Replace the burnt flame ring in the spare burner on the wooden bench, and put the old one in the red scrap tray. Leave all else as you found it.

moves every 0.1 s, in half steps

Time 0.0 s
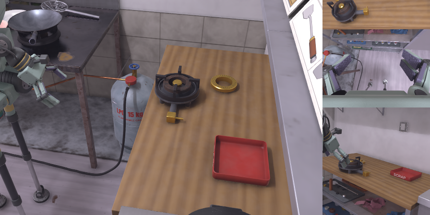C539 R413677485562578510496516401120e331698440

hold
R500494500
R500480500e500480500
R500464500e500464500
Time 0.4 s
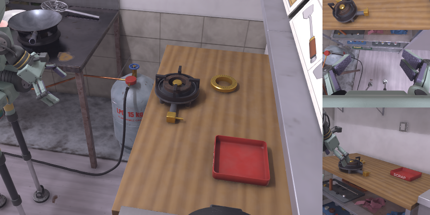C539 R413674485562578510496516401120e331696439

R500454500e500454500
R500454500e500454500
R500458500e500458500
R500472500e500472500
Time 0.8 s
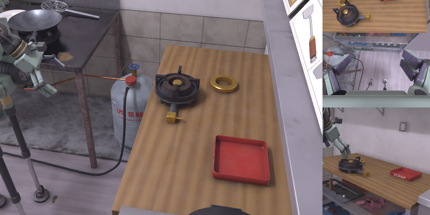C539 R413665485562578510496516401120e331687439

R500488500e498490500
hold
hold
hold
hold
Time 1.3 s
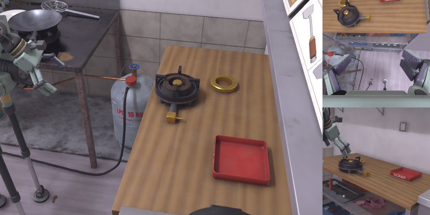C539 R413665485562578510496516401120e331685440

Re510506496
Re534518491
R500500500e552522489
Re564524489
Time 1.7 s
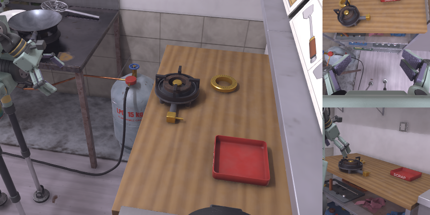C539 R413665485562578510496516401120e337688438

Re558522491
hold
hold
hold
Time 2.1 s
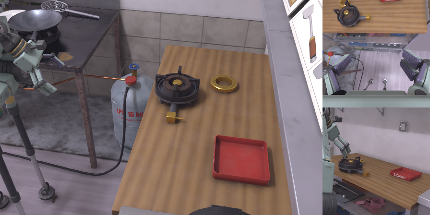C539 R413665485562578510496516401120e344691437

B501500500
B507498499
B519495497
B534491495
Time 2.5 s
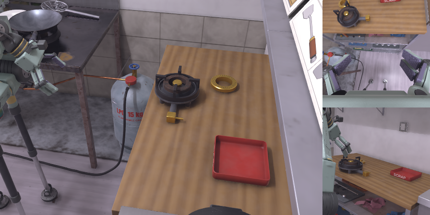C539 R415664485562578510496516401120e347691437

B547487494
B555485493
B561483491
B560483491
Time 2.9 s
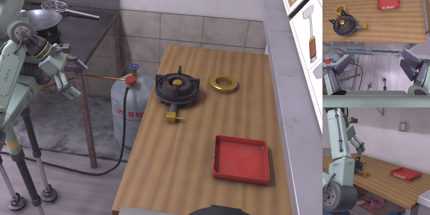C539 R438665479562578509493516401120e368691433

B557484492
B552486493
B541489494
B529493496
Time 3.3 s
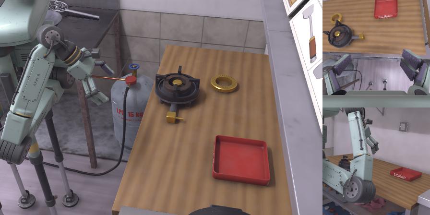C539 R460665474562578507491516402120e388691429

B515496498
hold
hold
hold
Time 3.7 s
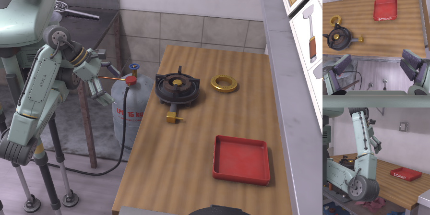C539 R462665473562578507491516402120e392691429

hold
hold
hold
R510504512500500502460e490480502
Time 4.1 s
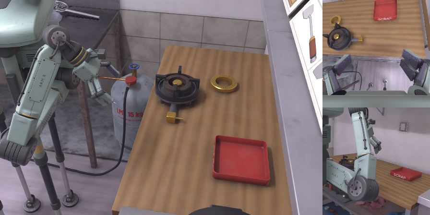C539 R463665473562578507491516402120e392691429

R523510528498500504460e476460502
R539518549496500508460
R553522565496500512460e476392506
R562528575498500514460e496376508
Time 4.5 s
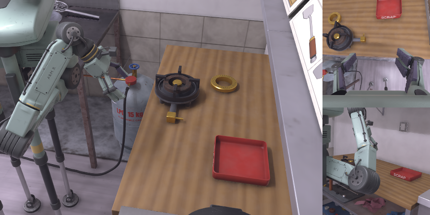C539 R470668482558582505491513401096e389678429

R562528577498502514466e540386507
R564526579498500512500e586408504
R566528579496500512500e604414510
R564526579496500512500e618428516
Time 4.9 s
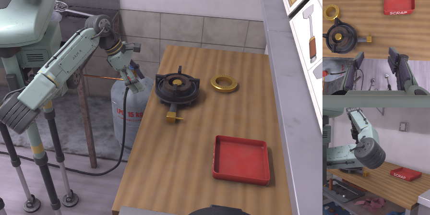C539 R483674499549587502488509401062e403655431

R564526579496500512500e619432526
R566528581498500512500e631450535
R566526581496500512500e643470541
R566526581496500512500e653496547
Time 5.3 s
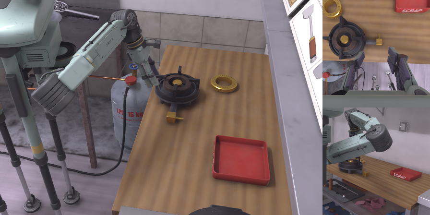C539 R494679513541591499487505401062e430644438

R564526579496500512500e637496555
R555524567498500510500e609502552
R541516549498500508500e573500541
R525510533
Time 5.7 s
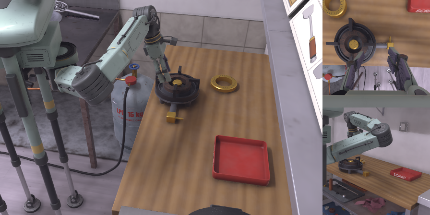C539 R507684529532595496487501401062e453644449

R516506520500500502500
R510504512
R506502506
R504500504
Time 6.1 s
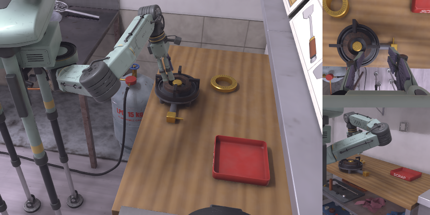C539 R509685532531595496487500401062e457644452

hold
R500500500
hold
hold
hold
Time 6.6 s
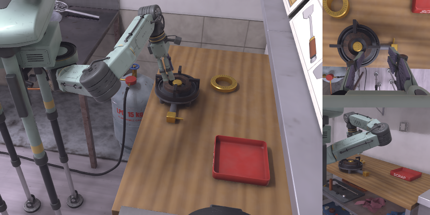C539 R509685532532595496487500401062e457644452

R504514502
R510530502
R518552502500502500500
R524566502500504500500e518520502
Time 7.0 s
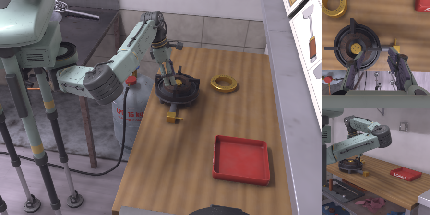C539 R512693533531595496486500401062e459646452

R522566502e516518504
R518556498
R512542498500500500500
R508526498
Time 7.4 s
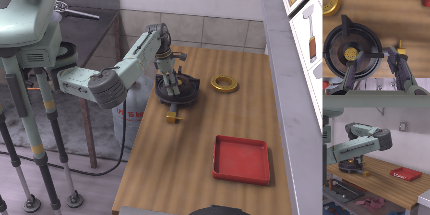C539 R515704533531595495485500401062e461651452

R506516500
R504508500
R502504500
hold
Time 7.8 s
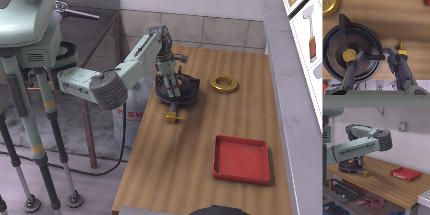C539 R516705533531595495485500401062e462652452

hold
R500500498500500500460
R500500498500500500460
R500500500500500500460
R500500500500500500460
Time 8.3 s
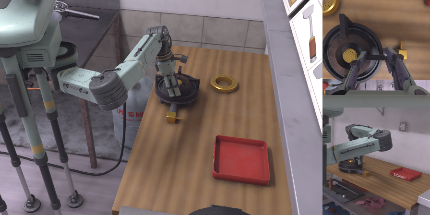C539 R516705533531595496485500401047e462652452

R500500498500500500460
R500500498500500500490
R500500498500500500490
R500500498500502500490
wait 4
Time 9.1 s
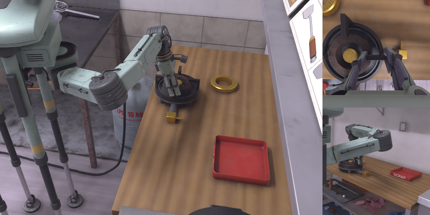C539 R516705533531595496485500401046e462652452

R500488504492500502500
R502474508482500504500e531478539
R504458518472500503500e549470561
R504448524466500505500e550456579
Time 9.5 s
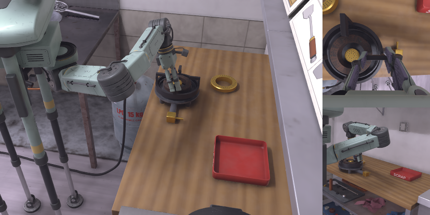C539 R516700535529594482485486402046e467649459

R505446530462500505500
R505444534462500505500
R505438532470500503500
R508426524478500502500e511452568
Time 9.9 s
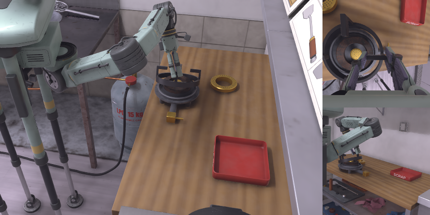C539 R518689542525588459487461409047e475638479

R520414500488500500500e493458536
R536410477e484468510
R563440459e488490492
R583466448e496506486
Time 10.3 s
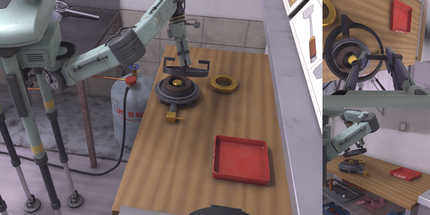C539 R527675537524586455487457411047e474632483

R593488440e504516488
R597490440e508518492
R595494440e512518496
R595494440e514518502
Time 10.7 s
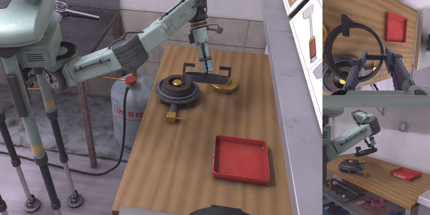C539 R548674524524586455487457411047e476635482

R593504442502500496500e518522506
R589518444e520528508
R571542457e520534500
R547562471e516536492
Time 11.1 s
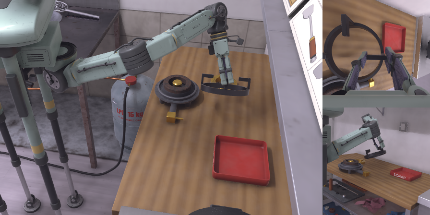C539 R565682514524586454486457411047e481641484

R522560490e508530486
R508546498504500498500e502522486
R500526504e500512490
R498514502e500508492
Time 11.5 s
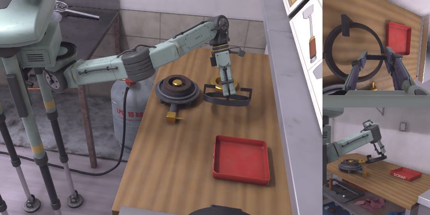C539 R567691513524586454486457411047e483647483

R498504502e498504494
R498498502e498502494
Re498500496
R500492502504500498500
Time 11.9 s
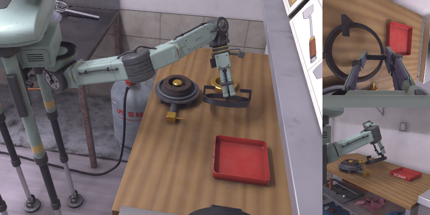C539 R567693513524586455486457411047e483647482

hold
hold
R498492502504500498500
hold
R496500502
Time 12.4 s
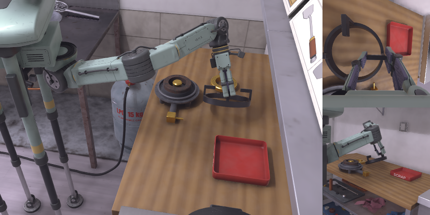C539 R567692513525586455486458411047e483648482

R494512502
R494526498508500498500
R492536490516500498500e489518464
R490542480526500497500e479526444
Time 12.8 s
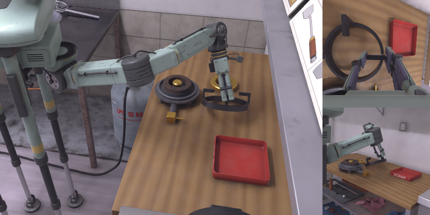C539 R566699512525588459485462409047e482650478

R491544472532500495500e471532431
R493548470536500495500e467544427
R495550472536500495500e465548431
R494544476532500495500e467546441
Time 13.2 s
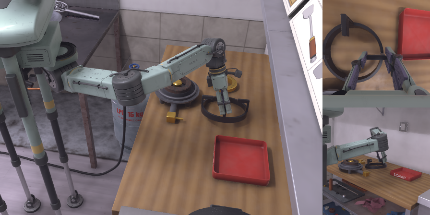C539 R565709506529594482484486402046e475659463

R494534484524500494500
R496522490516498496500
R496512494508498498500
R498508496502498500513
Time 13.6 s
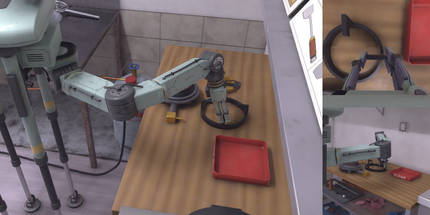C539 R565714504531595495484500401046e471666456

hold
hold
R500502500500500500500
hold
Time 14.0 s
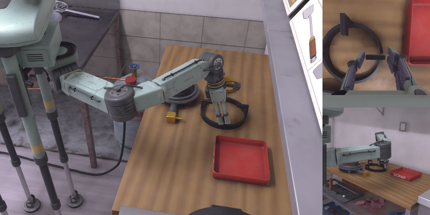C539 R564715503531595495484500401060e471666455

hold
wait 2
R498482500
R498462500
R498434502
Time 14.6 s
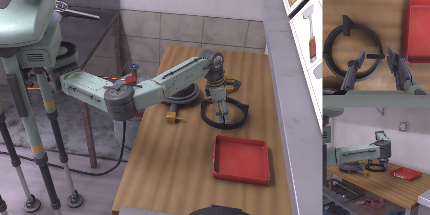C539 R564712503531595495484500401060e471665456

R492420508500498500468e498460510
R467428529500492500500e488458502
R441456549500486500500e478470490
R425480562500484500500e476484484
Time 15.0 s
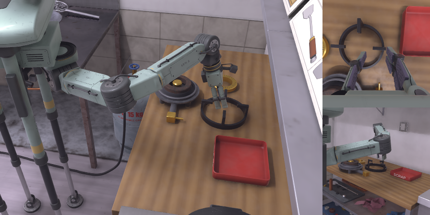C539 R560699507532595496488500401052e468657456

R419492568500482502500e478492484
R419500568500482502500e484494488
R419502568500482502500e486494490
R419502568500482502500e492498494
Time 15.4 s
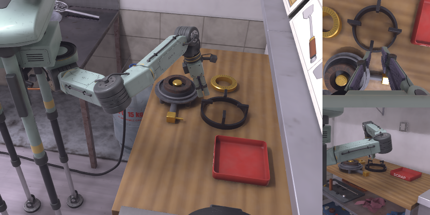C539 R541697522532595500502500400028e464655453

R419502568502480502500e494496498
R421502566502482502500
R429504559500484502500
R449512543500488502500
